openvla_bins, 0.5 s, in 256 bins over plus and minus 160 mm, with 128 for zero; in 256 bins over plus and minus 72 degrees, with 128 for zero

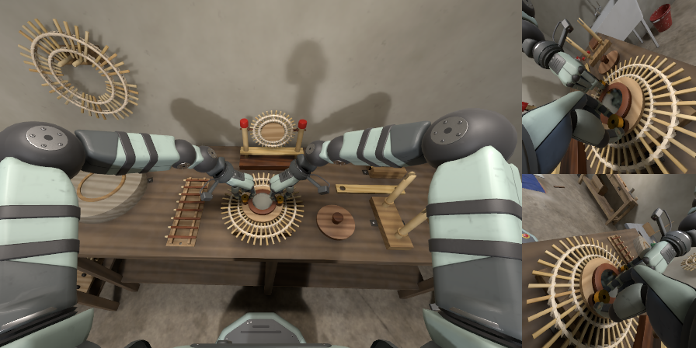R 61 79 669, 1 64 77, -99 12 -9, 9, tips 12 24 104, 13 55 105, 6 37 54, -8 34 49. L -53 76 675, 0 64 77, -100 7 -6, 9, tips 13 -24 104, 13 -55 105, 6 -37 54, -9 -34 48. Base. Head 0 50. Camera 648, 0 -63 -77

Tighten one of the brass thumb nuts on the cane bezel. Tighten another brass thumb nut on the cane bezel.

129 128 129 128 190 203 0 128 128 128 128 128 128 128 128 128 128 130 126 129 129 127 128 187 199 0 128 128 128 128 128 128 128 128 128 128 127 127 128 128 128 128 128
